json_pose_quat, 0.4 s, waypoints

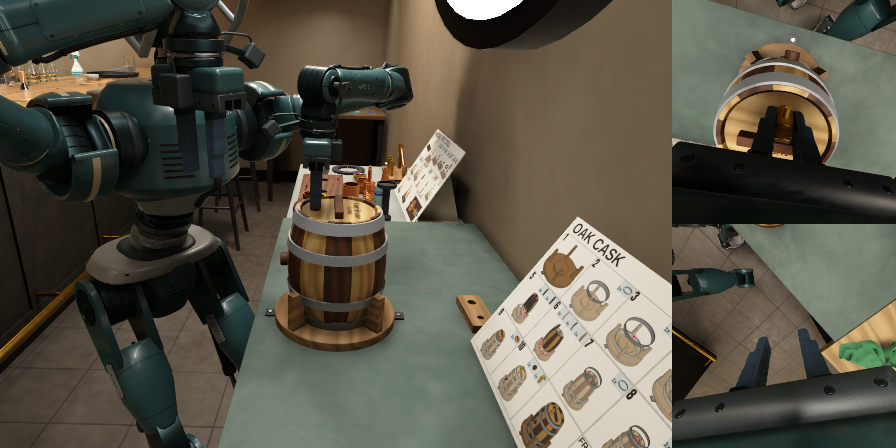R 372 -191 378, 0 1 -100, 99 12 0, 34. L 329 91 254, -1 -1 -100, -62 79 0, 19. Base. Camera 860 -563 531, -55 75 -36, 80 60 4
{"right": {"position": [0.372, -0.191, 0.378], "rotation": [0.002, -0.663, -0.749, -0.004], "gripper": 0.034}, "left": {"position": [0.329, 0.091, 0.254], "rotation": [0.005, 0.326, -0.945, 0.001], "gripper": 0.019}, "base": [0.000, 0.000, 0.000]}

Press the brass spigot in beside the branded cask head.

{"right": {"rotation": [0.002, -0.663, -0.749, -0.005]}, "left": {"position": [0.329, 0.091, 0.249], "rotation": [0.002, 0.326, -0.945, 0.001], "gripper": 0.000}}
